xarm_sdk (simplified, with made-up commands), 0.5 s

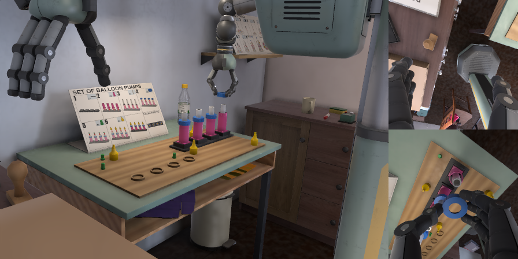R 446 -505 194, 0 1 -100, -92 -39 0, 36, tips 0 -25 144, 23 19 145, 0 29 147, -23 19 145. L 333 353 323, 0 0 -100, 0 -100 0, 126, tips 0 76 145, 23 -74 147, 0 -74 147, -23 -74 147. Base. Camera -74 724 398, 44 -86 -26, -88 -47 5
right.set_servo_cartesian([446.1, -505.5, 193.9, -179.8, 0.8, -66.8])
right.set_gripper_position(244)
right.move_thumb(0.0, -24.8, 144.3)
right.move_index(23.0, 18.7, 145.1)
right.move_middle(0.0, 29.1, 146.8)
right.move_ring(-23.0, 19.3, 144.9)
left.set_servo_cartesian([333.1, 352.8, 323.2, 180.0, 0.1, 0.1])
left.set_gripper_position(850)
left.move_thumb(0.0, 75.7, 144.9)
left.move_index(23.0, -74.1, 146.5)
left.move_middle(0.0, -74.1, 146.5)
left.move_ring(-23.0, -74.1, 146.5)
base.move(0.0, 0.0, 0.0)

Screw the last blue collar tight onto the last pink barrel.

right.set_servo_cartesian([449.5, -534.0, 166.4, -179.8, 0.2, -59.5])
right.set_gripper_position(144)
right.move_thumb(0.0, -13.6, 141.2)
right.move_index(23.0, 16.8, 144.5)
right.move_middle(0.0, 14.7, 143.1)
right.move_ring(-23.0, 17.2, 144.2)
left.set_servo_cartesian([333.0, 352.6, 323.4, 180.0, 0.1, 0.0])
